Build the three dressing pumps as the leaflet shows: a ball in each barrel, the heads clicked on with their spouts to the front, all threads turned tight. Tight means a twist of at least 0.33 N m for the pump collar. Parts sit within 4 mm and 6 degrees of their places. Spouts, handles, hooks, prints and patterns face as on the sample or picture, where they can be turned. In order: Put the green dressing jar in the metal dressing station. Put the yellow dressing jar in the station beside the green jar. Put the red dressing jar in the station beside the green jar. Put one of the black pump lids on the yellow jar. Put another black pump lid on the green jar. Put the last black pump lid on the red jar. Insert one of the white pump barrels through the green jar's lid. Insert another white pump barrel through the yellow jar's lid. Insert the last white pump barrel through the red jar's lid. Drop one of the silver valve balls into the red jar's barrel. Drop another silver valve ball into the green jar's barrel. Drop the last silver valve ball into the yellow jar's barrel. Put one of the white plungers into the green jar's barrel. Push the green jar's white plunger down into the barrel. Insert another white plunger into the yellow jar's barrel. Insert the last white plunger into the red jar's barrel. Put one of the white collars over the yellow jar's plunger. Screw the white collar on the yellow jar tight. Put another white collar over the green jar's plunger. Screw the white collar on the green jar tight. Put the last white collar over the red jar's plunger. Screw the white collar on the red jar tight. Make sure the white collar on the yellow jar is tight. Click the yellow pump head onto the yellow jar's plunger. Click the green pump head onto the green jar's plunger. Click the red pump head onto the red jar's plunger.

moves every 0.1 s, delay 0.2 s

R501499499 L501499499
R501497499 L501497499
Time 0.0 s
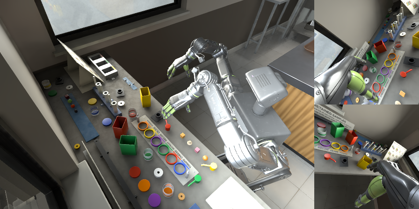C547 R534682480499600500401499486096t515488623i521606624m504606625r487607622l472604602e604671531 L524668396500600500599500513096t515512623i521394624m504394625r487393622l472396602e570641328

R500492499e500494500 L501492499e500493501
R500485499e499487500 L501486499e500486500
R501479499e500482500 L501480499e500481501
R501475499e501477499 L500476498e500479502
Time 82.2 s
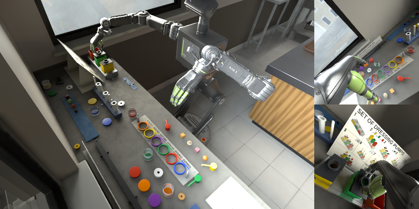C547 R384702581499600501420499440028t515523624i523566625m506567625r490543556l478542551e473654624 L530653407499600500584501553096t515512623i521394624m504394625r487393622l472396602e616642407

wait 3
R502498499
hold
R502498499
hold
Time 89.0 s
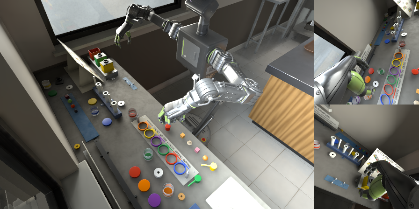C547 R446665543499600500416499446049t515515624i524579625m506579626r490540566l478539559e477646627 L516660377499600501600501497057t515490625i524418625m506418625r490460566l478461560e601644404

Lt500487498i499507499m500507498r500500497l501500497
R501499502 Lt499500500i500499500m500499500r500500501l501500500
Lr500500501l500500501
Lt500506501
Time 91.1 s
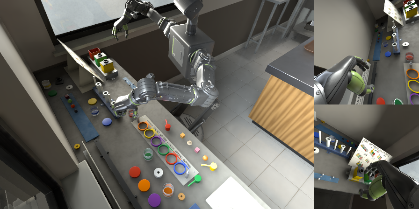C547 R436662566499600500406499466049t515515624i524579625m506579626r490540566l478539559e478644641 L461661389498600501595502469050t515486624i524421625m506420625r490460566l479461559e553644400

B542478424
B543478421
B544477420
B544477420
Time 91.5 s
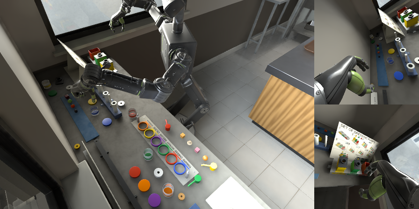C547 R426662595499600500401499488049t515515624i524579625m506579626r490540566l478539559e485644658 L410661417499600501585502448050t515486624i524421625m506420625r490460566l479461559e504644407

B543477420
B542477421
B541478425
B540480429
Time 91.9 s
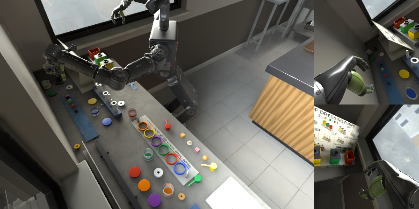C547 R424662628499600501401499512049t515515624i524579625m506579626r490540566l478539559e497644675 L365661459499600502570502429050t515486624i524421625m506420625r490460566l479461559e454644426

B537482433
B534483438
B530485445
B526487452
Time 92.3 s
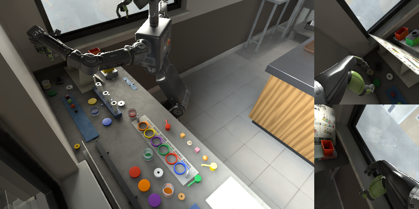C547 R429663657499600501406499533049t515515624i524579625m506579626r490540566l478539559e510644687 L335661505500600501553501415050t515486624i524421625m506420625r490460566l479461559e414644454

B522489460
B518492468
B513494477
B508496486
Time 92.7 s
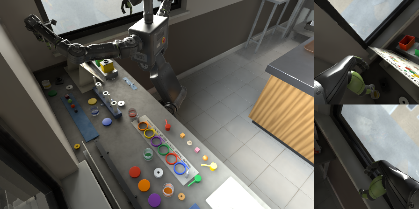C547 R436663675499600501411499546049t515515624i524579625m506579626r490540566l478539559e521644694 L322661537500600501541501409050t515486624i524421625m506420625r490460566l479461559e391644478

B503499494
hold
hold
hold
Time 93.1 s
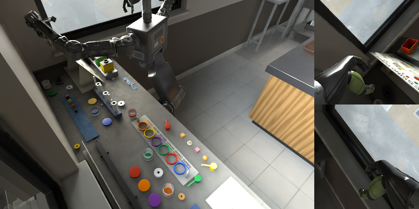C547 R438663679499600501413499549049t515515624i524579625m506579626r490540566l478539559e525644696 L319661546500600501537501407050t515486624i524421625m506420625r490460566l479461559e384644486

L500500501
hold
hold
hold
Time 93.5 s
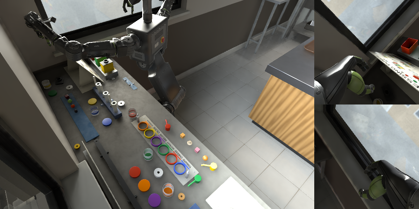C547 R438662678499600501413499549049t515515624i524579625m506579626r490540566l478539559e524644695 L319661545500600502537502407050t515486624i524421625m506420625r490460566l479461559e384644486

hold
hold
L498508496
L494520492500499500500
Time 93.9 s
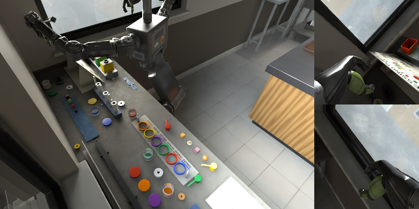C547 R438662679499600501413499549049t515515624i524579625m506579626r490540566l478539559e524644695 L319661545500600502537502407050t515486624i524421625m506420625r490460566l479461559e384644486

L491532487
L489541484499499501500
L490547485
L492548488500499501500
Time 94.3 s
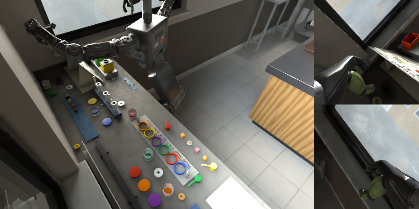C547 R438662679499600501413499549049t515515624i524579625m506579626r490540566l478539559e524644695 L315672541500600501538501408050t515486624i524421625m506420625r490460566l479461559e384648484

L495549491e503513494
L497549494500499500500e502513495
L500548497
L501548499
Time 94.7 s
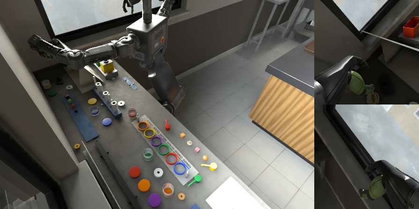C547 R438662679499600501413499549049t515515624i524579625m506579626r490540566l478539559e524644695 L311694537499600501540501408050t515486624i524421625m506420625r490460566l479461559e385655481

L501547499
L501545500
L502537500
L502526500
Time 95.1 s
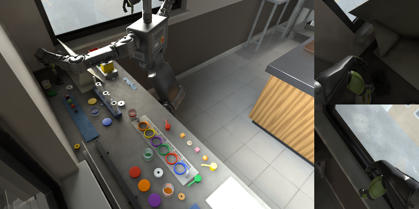C547 R438662679499600501413499549049t515515624i524579625m506579626r490540566l478539559e524644695 L311716536499600501540501408050t515486624i524421625m506420625r490460566l479461559e386662480

L501512500
hold
L501498500
hold
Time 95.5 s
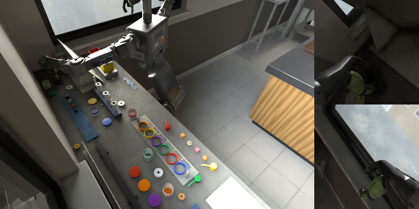C547 R438662679499600501413499549049t515515624i524579625m506579626r490540566l478539559e524644695 L311726536499600501540501408050t515486624i524421625m506420625r490460566l479461559e386667481

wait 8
L501504498500500501500
L502510496
L502513497501499501500
L501512499t500494500i500505500m500505500e500502501
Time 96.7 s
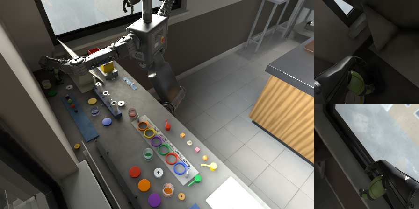C547 R438662679499600501413499549049t515515624i524579625m506579626r490540566l478539559e524644695 L311727536498600501540502408050t515486624i524421625m506420625r490460566l479461559e386667481

L501509500
L501505500i500505500m500505500
Lt500496500i500505500m500505500
Lt500496500i500505500m500505500
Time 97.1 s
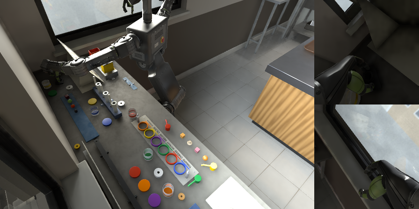C547 R438662679499600501413499549049t515515624i524579625m506579626r490540566l478539559e524644695 L311732535498600502541503409041t515481625i524425625m506425625r490460566l479461559e386668481

Lt500496500i500505500m500505500
Lt500496500i500505500m500505500
Lt500495500i500505500m500505500
Lt500499500i500501500m500501500
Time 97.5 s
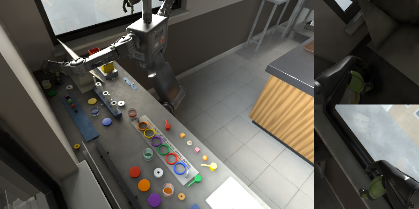C547 R438662679499600501413499549049t515515624i524579625m506579626r490540566l478539559e524644695 L311733535498600502541503409032t515477625i524431625m506430625r490460566l479461559e386669481

Lt500491498i499503499m500503498r500500499l500500499
Lt501483495i499506498m500506497r500500497l501500497
Lt502478494i499509498m500509497
Lt502480495m500510497r500500497l501499497
L501497500i499510497m500511496r500500497l501500498
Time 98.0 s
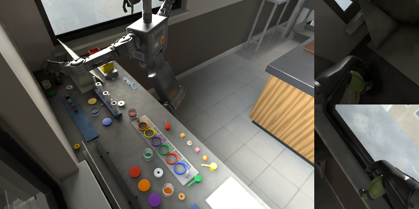C547 R438662679499600501413499549049t515515624i524579625m506579626r490540566l478539559e524644695 L311733535498600502541503409029t515475624i524432625m506431625r490460564l479461558e386669481

L501488500l500500498
L501476501t501481494r500500497l500500498
L501462501
L501451500t501480494m500510497r500499497l500499498
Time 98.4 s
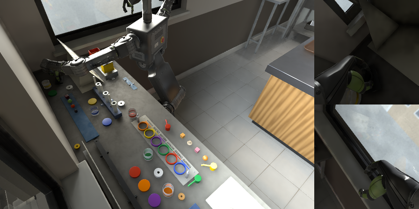C547 R438662679499600501413499549049t515515624i524579625m506579626r490540566l478539559e524644695 L311730535498600502541502409028t516475624i524433625m506431625r490460561l479460555e386668481

L501446500
L501445500
L501445501i498509498r500499498l500499498e497481502
L501445501e497480505
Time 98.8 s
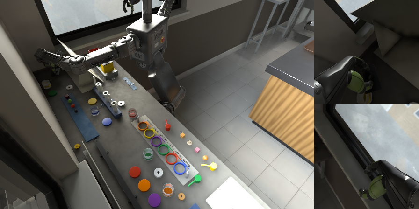C547 R438662679499600501413499549049t515515624i524579625m506579626r490540566l478539559e524644695 L311709535498600502541503409028t515475624i524433625m506431625r490459558l478459553e387662479

L501445501e496481507
L502445501t502480494r499498499
L503444502500498500500
L506447506500495500500
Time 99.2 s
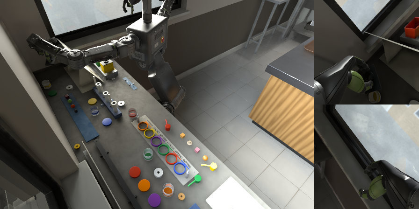C547 R438663679499600501413499549049t515515624i524579625m506579626r490540566l478539559e524644695 L311685535498600502541503409028t515475624i524433625m506431625r490458556l478459551e386654480

L514455516500488500500
L523464527500480499500
L530478535500473499500
L534490539500469500500e504491496
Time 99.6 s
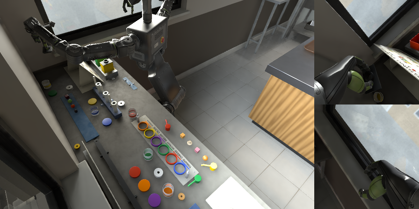C547 R438662679499600501413499549049t515515624i524579625m506579626r490540566l478539559e524644695 L315664540498600501553502415028t515475624i524433625m506431625r490457556l478459551e385647482

L536498541500467500500e499488505
L536500542501467499500e494487514
L536501542501467499500e489483526
L536501541501467499500
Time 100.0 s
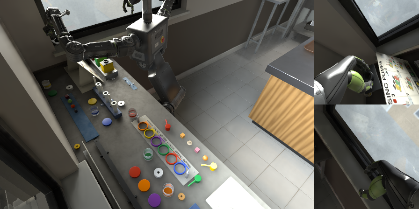C547 R438662679499600501413499549049t515515624i524579625m506579626r490540566l478539559e524644695 L330661557498600500585502448028t515475624i524432625m506431625r490457556l478459551e387643481

L536503541500467500500
L535507540500467500500
L533514539500468499500e490481556
L531522536501470499500e498475556
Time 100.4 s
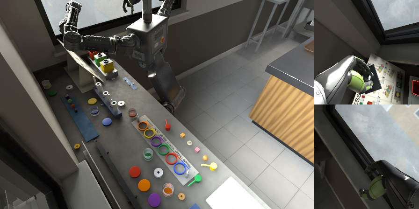C547 R438662679499600501413499549049t515515624i524579625m506579626r490540566l478539559e524644695 L345663575498600500600502494028t515475624i524432625m506431625r490457556l478459551e381635496

L528529531501472500500e503476553
L526535527500475500500e506481552
L523539525500477500500e509485553
L521540523501478500500e508496551
